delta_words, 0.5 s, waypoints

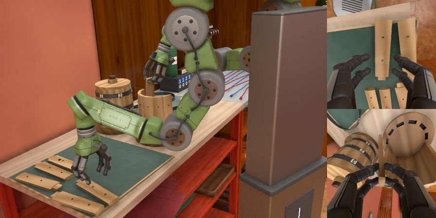R -80 386 1479, -43 89 -11, 61 19 -77, 6, tips 19 -10 146, 18 12 146, -18 12 146, -18 -11 145. L -266 566 947, 2 100 1, -68 2 -73, 52, tips 18 34 146, 18 -34 147, -18 -33 146, -18 33 146. Base. Camera 643, -2 34 94, 100 5 0

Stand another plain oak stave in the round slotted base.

R left 5 down 19 near 2 tipnear 10 cw 4 tipright 1 close 6t500523487i500466479m500466480r500532480 L left 1 down 9 near 3 tipnear 1 tipleft 1 open 1t500500500i500500500m500500500r500499500 B500500500
